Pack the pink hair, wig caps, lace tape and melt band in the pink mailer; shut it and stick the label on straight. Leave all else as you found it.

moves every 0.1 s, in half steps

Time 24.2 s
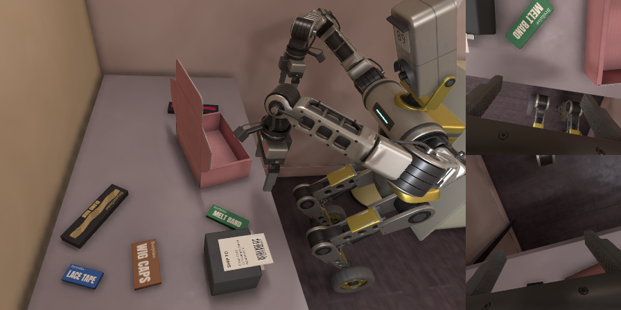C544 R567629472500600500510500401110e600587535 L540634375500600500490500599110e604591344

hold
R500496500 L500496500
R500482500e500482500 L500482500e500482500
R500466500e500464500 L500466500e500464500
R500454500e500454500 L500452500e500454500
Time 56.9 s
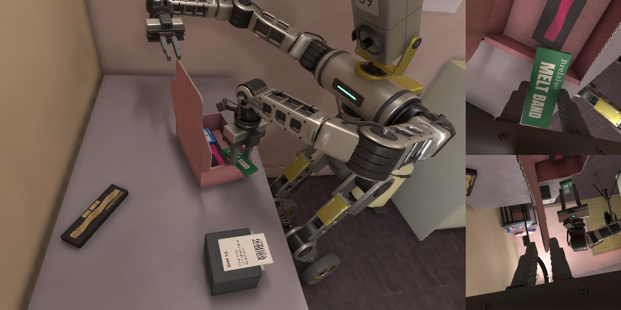C544 R473596445538541417591500541018e521580513 L526642392500600500580500560040e577582346

L434502600500532500500e443512608
L439526586499522501500e455522601
L451552567500514503500e467532582
L473572535
L490576507
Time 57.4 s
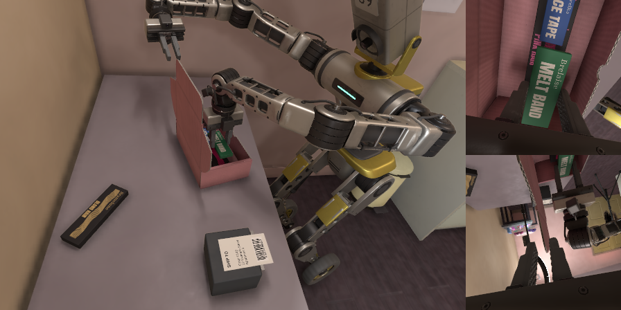C544 R473596445537540417591500541018e521580513 L511651415501600500591499541040e566589369

L498564496
L501544496500500500516
L500522497
L500508500
hold
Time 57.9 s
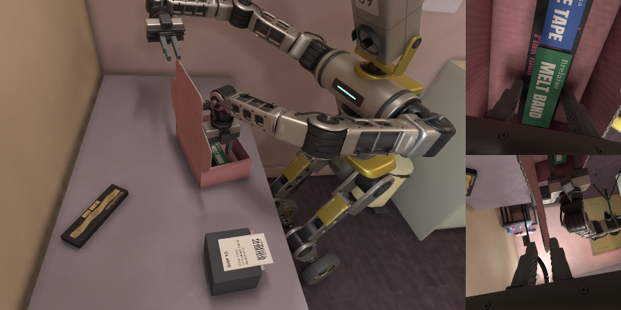C544 R473596445538540417591500541018e521580513 L511661415500600500591500541056e566595369

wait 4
L501498499
hold
hold
hold
R503504494 L500480500
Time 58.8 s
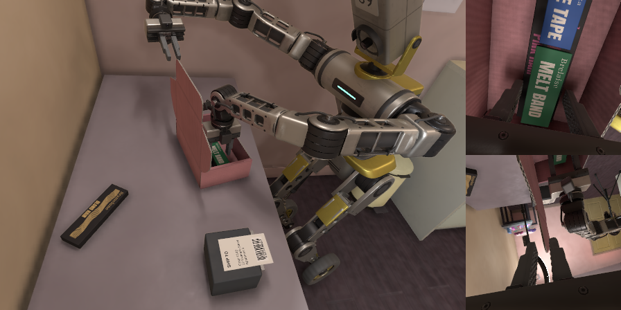C544 R473596445538540417591500541018e521580513 L511660415500600500591500541056e566595369

R507508484 L499460501500500503460
R511510480 L492462509493500516460
R511510477 L486476517488500527460e502462507
R509510478 L487488523484500534489
R509512478 L488496524481498537500
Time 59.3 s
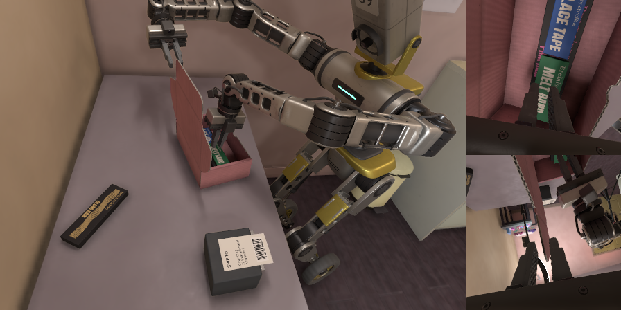C544 R475599440538540417591500541018e521580513 L509653418480597491589522540014e566587369

R511512477 L490504526483498536500
R509512478500500500490 L489508523486500533500
R509510481 L493512516490502526500
R508506486499500504500 L497516506493502516500
R505502494491500522500 L500516500496500507500
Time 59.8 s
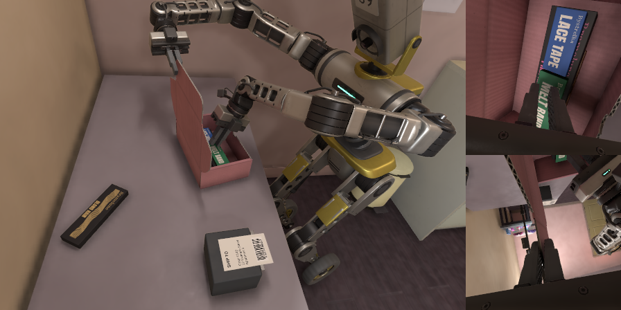C544 R478601435536541416591504541006e521580514 L507656422458589481581546536014e566584374

R506502500482500543500 L501514499
R510502507471500563500e535516568
R516504509464500579500e544530579
R520510511459500588500e549548582 L500502500
R524516512458502592500e555552576
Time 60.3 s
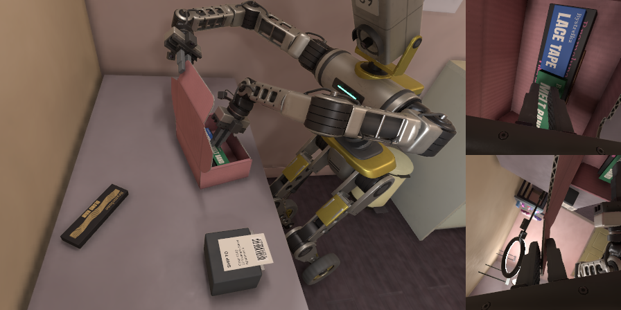C544 R482602436513529405566569530011e530587531 L507657422457588481581547536013e566585375

R522522512461502589500 Le500498503
R520524511463502583500
R514526508466502578500
R510528507466500575500e516538515 Le499502501
R507528504467500573500e504538504 Le499502501
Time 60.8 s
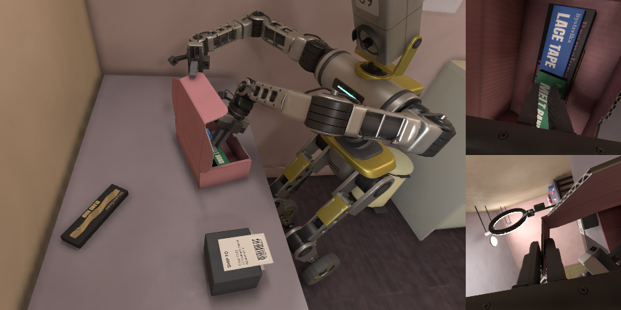C544 R487608439501500400500600500009e539598542 L507657422457588481581547536013e566584375

R504528504466500575500e496538493
R503526503466500575500
R497522500471500560500
R496514499481500537518
R497502500501500496500
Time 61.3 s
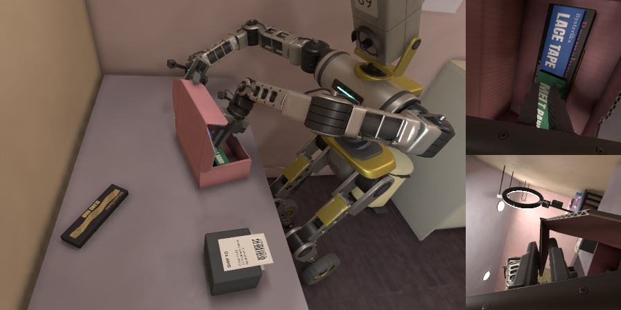C544 R488613439506479402453585479015e536605539 L507657422457588481581547536013e566585375

R501492501518500457500
R500484500529500437500
R497484500532500431500
R494482500532500428500 L501496499
R492482500532500428500 L503478494
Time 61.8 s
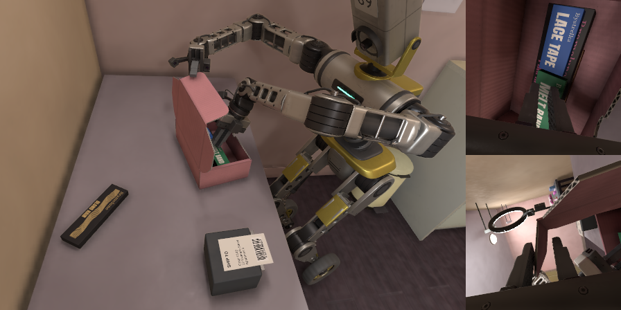C544 R487609439501502400503600502026e540601542 L507657422458588481581547536014e566584375

R492480500532500428500 L504460490
R490480507529500434500 L513446474e513462471
R491482524522500450500 L526432445e528446441
R490484537517506467500 L537432417e542444414
R483492547518514487500 L545450394e555458398
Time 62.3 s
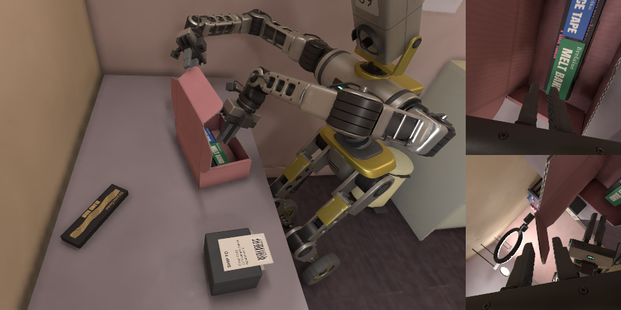C544 R484604445504525403552582524026e539597541 L514641408457588481581547536014e572574362

R469498559523524499533 L547466382499500501516e566470392
R450500574533534506500 L548472378499500504500e576478393
R424498569543544507540 L540468378497502509530e584484401
R397498543550554508533 L520460379496502513500e589490411
R386504514553560511522 L485450390493504516532e572494438
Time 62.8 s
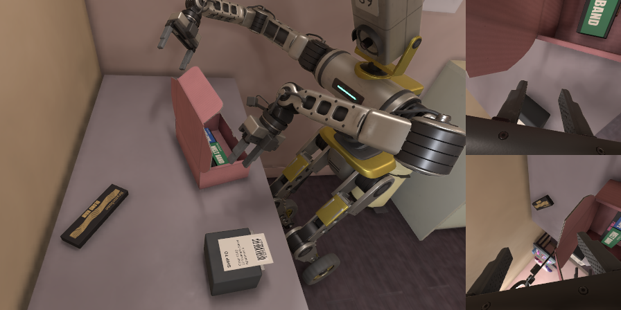C544 R468604460473553420557576531092e541594542 L523632379451585480578553535045e593568335

R394516491550558514500 L439438416494504519500e537494472
R420530483543552513500 L407432441495504520519e503496500
R458540486536544512500 L395430457495504520500
R487534491526532508500 L405438466495502517515
R500518494513516504500 L427452476495502514500
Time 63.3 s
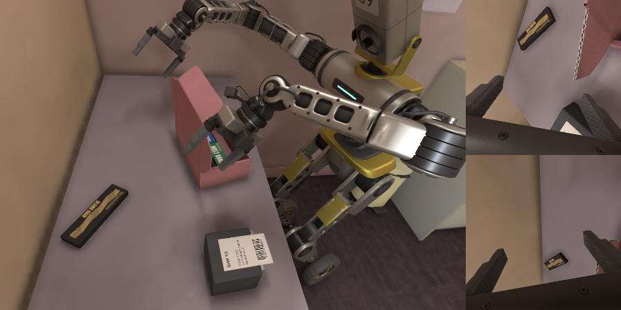C544 R451611457439571463564571531108e531587531 L499614362436574478568568529107e595567334

R501508499504504501500 L450470486495502511500
L477486495
L496496499500500503500
L500500500
hold
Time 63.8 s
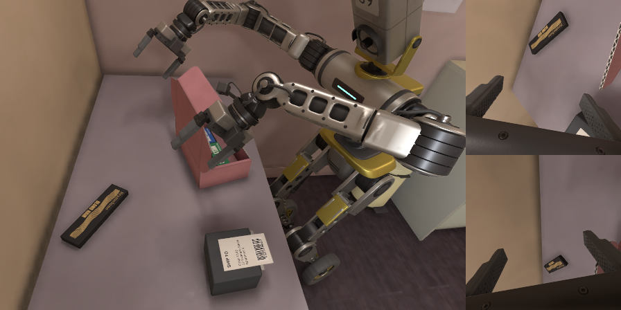C544 R451611457439571464564571531108e530587531 L495611361433571478565571527107e593568335

R503500494 L496502507
R509502481 L491504519
R512504476e495488490 L488504524
R512504481 L495502520e491494513
R515500492 L505502515e499490507
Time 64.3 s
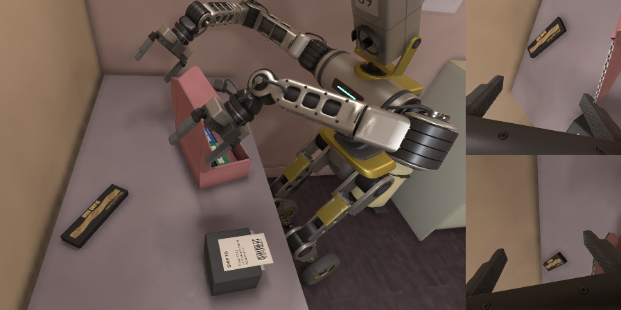C544 R454612453439571464564571531108e530585530 L493612365433571478565571527107e590568338

R521500501 L515500516500502500500
R528502502 L521502522
R538502500 L525504529
R548504496 L528504540
R553504487 L529504549
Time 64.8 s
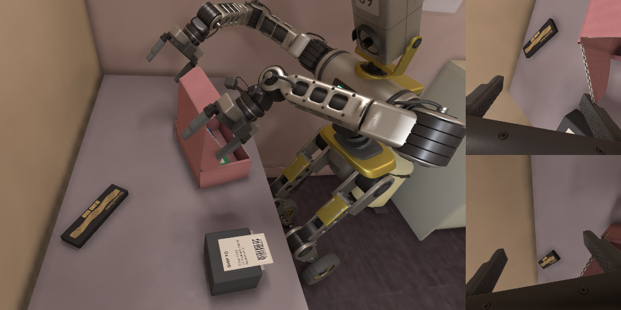C544 R463612455439571465563571532108e533587534 L500612371433571478566570526107e592566337

R554504477 L522504556
R550504473 L513506556
R546504469499498499500 L508506556501502501500
R541504465499492499500 L502506557501510501500e484494523
R534504463497480500500 L496506551501520501500e492498512
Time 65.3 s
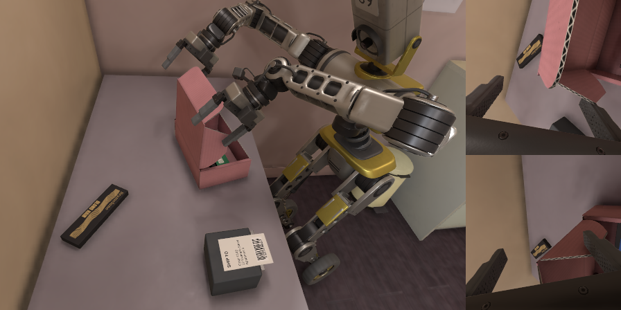C544 R475613447441571462562570535108e533587534 L503613385432571482567571523107e589564342

R526504467497466500500 L493504543500534500500
R519504471499452499500 L493504534503548500500
R516504474499442499500 L492504529504558501500
R515506478497434497500 L494506524504566501500
R515508481497430497500 L494508524504570498500
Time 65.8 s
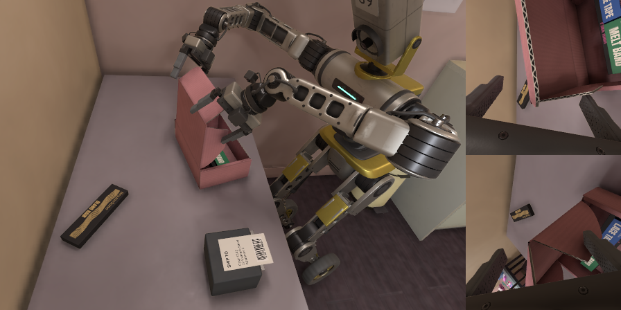C544 R480615440468571437539570560108e534589536 L501615394432571518570570489108e591570336

R516508482497428497500 L495508523504572498500
R519508482500426497500 L499508524503572500500
R518508487499438499500e475492468 L502508521503562500500
R512504493499466499500e487494482 L502506513501536501500e490528499
R506498497499490499500 Le497504500
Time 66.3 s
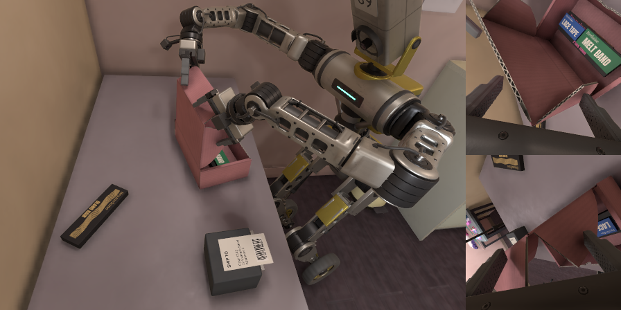C544 R484616437502571429508570571108e529589530 L501616398449571549558570459108e589584332

hold
L501500501
hold
hold
R511504502499486501500 L509502508500510500500
R528508505500466503500 L526506522499526501500
